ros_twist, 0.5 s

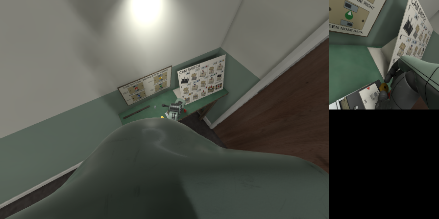R 523 -229 71, 3 -2 -100, 75 -66 3, 13, tips 22 34 128, 23 79 130, 8 53 89, -13 49 80. Camera 92 -14 965, 44 -10 -89, -22 -98 0

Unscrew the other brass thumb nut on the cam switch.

twist: {linear: {x: 0.000, y: 0.000, z: 0.000}, angular: {x: 0.00, y: 0.00, z: 0.04}}
gripper: {position: 0.007}
thumb: {thumb_x: 0.000, thumb_y: 0.008, thumb_z: 0.000}
index: {index_x: 0.003, index_y: -0.010, index_z: 0.000}
middle: {middle_x: 0.000, middle_y: 0.000, middle_z: 0.000}
ring: {ring_x: 0.000, ring_y: 0.000, ring_z: 0.000}
